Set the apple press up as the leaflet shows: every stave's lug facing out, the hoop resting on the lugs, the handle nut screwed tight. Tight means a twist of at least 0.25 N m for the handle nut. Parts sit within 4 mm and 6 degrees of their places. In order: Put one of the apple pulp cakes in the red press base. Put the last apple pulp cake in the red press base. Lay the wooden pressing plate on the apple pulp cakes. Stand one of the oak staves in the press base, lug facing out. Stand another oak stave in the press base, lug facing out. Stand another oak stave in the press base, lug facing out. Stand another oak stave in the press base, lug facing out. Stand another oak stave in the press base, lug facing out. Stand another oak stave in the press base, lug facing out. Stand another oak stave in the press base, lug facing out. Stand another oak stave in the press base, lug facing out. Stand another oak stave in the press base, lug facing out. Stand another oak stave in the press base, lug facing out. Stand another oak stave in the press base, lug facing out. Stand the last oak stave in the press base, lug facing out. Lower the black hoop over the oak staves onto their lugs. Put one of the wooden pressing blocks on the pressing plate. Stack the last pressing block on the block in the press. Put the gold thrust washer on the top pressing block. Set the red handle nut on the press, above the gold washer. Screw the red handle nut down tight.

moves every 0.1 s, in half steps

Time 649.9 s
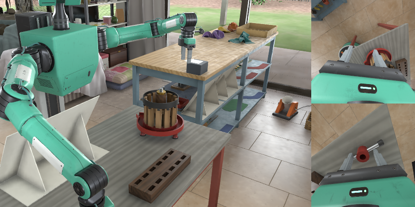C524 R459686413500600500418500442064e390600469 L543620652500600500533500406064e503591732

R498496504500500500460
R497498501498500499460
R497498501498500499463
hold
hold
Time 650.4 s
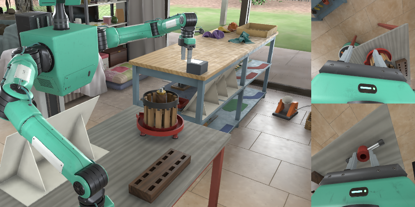C524 R459686413500600500418500442037e389600469 L543620652500600500533500406064e503591732

R498482504500496500500
R500454509500488500500
R505432519500476500500
R511424540500466500500
R515432557500462500500
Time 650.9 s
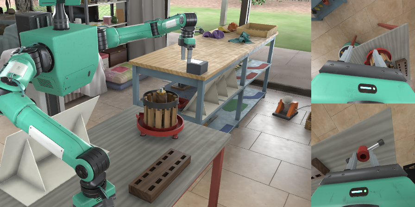C524 R460673419500600500431500428037e385594468 L543620652500600500533500406064e503591732

R518440564500460500500e483464499
R516448568502460501500e488468502 Le503496497
R519450572502460501500
R519454572500460500500
R519456572500460500500
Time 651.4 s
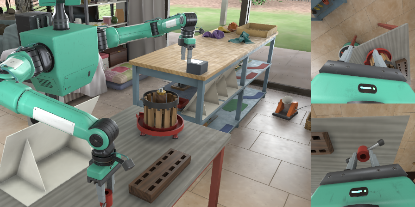C524 R465661437500600499462499408037e379586467 L543620652500600500533500406064e503590732

R518458573502460501500
R520460574502460501500
R521460577500460500500
R521462577501460498500e511480505
R519462576503460499500e515478506
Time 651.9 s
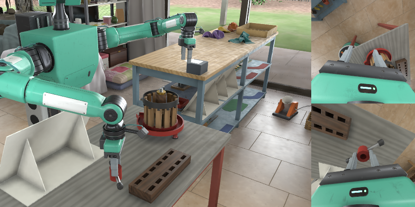C524 R471652456501600500498500400037e379581468 L543620652500600500533500406064e503590732

R517464575502460501500
R519466576500460500500
R519466576500460500500
R521466577500460500500
R519468576500460500500
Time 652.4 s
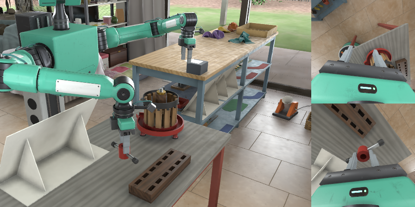C524 R476644476500600500534500406037e383577469 L543620652500600500533500406064e503591732

R519468576500462500500e532480512
R519468576500462500500e534480513
R520468579500460500500e537482514
R521470577502460501500e539484515
R521470577502460501500e541486516
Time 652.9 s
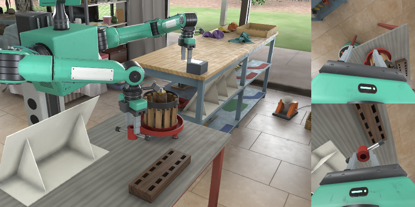C524 R482637496500600500565500424037e391572472 L543620652500600500533500406064e503591732

R518472578501460498500e538484517
R518474578501460498500
R519470576500460500500
R519472576500460500500
R520474579500460500500
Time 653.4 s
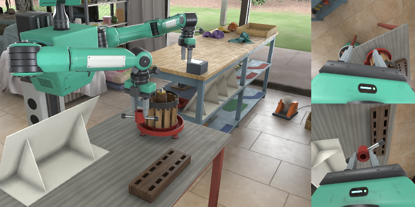C524 R487631516500600500588500453037e401568477 L543620652500600500533500406064e503591732

R520474579500460500500
R520474579500460500500e550484531
R519476576501462498500e549484532
R519474576501462498500e550486535
R518476578502460501500e550492535
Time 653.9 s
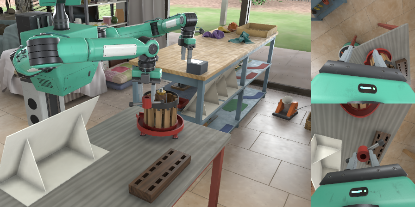C524 R493625537500600500599500488037e413564485 L543620652500600500533500406064e503591732

R518476578500460500500e551494538
R518478578500460500500e550494539
R518478578500460500500e551494542
R519480576500460500500e550492546
R518480578501460498500
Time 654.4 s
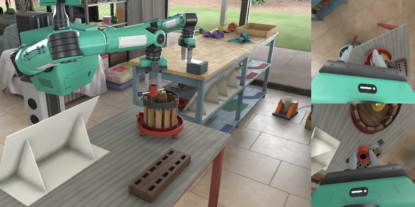C524 R499620557500600500597500525037e426562496 L543620652500600500533500406064e503590732

R520480579501460498500
R520482579500460500500
R520484579500460500500
R518486578501460498500
R518490578501460498500
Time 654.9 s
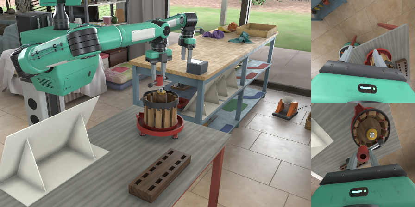C524 R505617578500600500581500558037e439562509 L543620653500600500533500406064e503591732

R518498578500462500500e543506560
R514512563500466500500e537512551
R507532538500476500500e525522528
R501538513501488498500e516524509
R497526503e508518501
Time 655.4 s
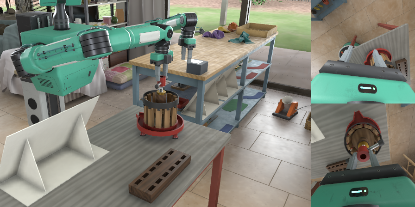C524 R508624590500600500567500575037e446565519 L544620652500600500533500406064e503591732

R497510501e505510502
R497502501500500500500e505506504
R497498501e503502503
Re503502503
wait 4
R497496497
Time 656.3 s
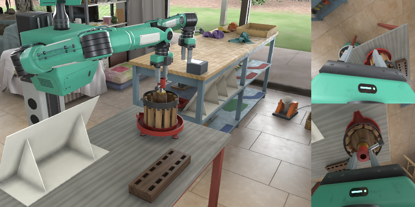C524 R508625590500600500567500575037e447566519 L543620652500600500533500406064e503590732

R495496496
hold
R496496498
hold
hold
R496500500
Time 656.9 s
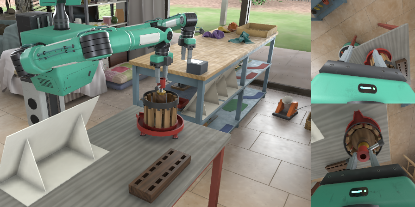C524 R508625590500600500567500575037e447566519 L543620652500600500533500406064e503590732

R496506500502500501500
R496508500
R496506500500504500500
R496502498500520500500
R496500498500542500500
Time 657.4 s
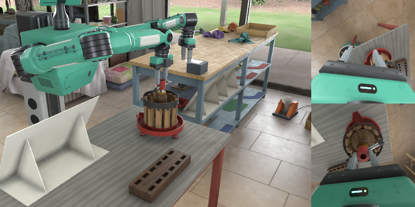C524 R508627590500600501574500568037e447567519 L543620653500600500533500406064e503590732

R496500498500572500500
R496500498500596500500e498480510
R496500498500608500500
R496500498500608500500
R497500497500610500500e496474514
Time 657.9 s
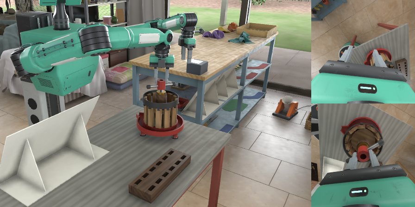C524 R508627590500600501599500486037e446562520 L543620653500600500533500406064e503590732

R497500497500610500500
R497500497500610500500
R497500497498610499500e496472520
R497500497498610499500
R497500497498610499500
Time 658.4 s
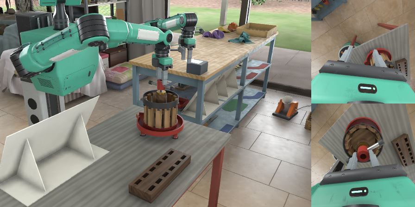C524 R509627590501600501542500409037e444554524 L543620653500600500533500406064e503591732

R495498496498608499500e493466525
R495498496500608500500
R495498496500610500500
R495498496500610500500e495468533
R495498496500608500500
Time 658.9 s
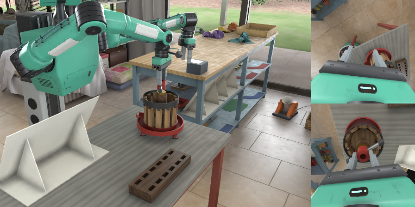C524 R509628590501600500446500416037e441545530 L543620653500600500533500406064e503591732

R495498496500602500500
R495498496500578500500
R495498496498548499500
R495498496497522501500
hold
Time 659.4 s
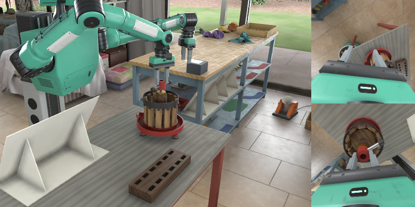C524 R508628590500600499412500453037e439540535 L543620653500600500533500406064e503591732

R497498497500500500500
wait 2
R497500497500500500519
hold
R496498498
hold
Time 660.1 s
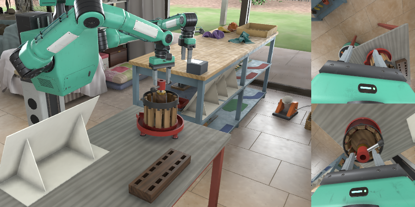C524 R508628589500600499412500453056e439540535 L543620652500600500533500406064e503591732

R494496504
R486496522
R475494543
R469494556
R471494553502500501500
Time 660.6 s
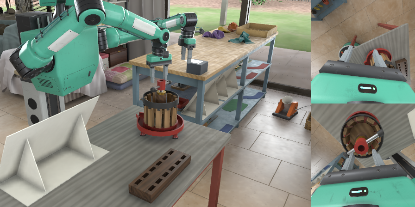C524 R504627597500600499412500453056e439538539 L543620652500600500533500406064e503591732

R479496532
hold
hold
hold
R498504499500500500460
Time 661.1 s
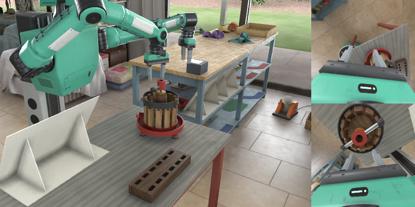C524 R502627601500600500412500453056e439537541 L543620652500600500533500406064e503591732

R498510499500500500460
R504520502500500500460
R512526503500498500478
R538518503500496500500
R561506500500494500500
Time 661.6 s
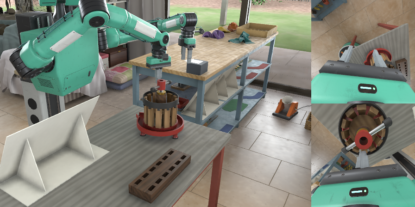C524 R506632602499600500413499452000e443541543 L543620653500600500533500406064e503591732

R569500482500492500500
R561500459501490498500
R542500438499490497500
R524500425499490497500e498514469
R497500422500492500500e486500457
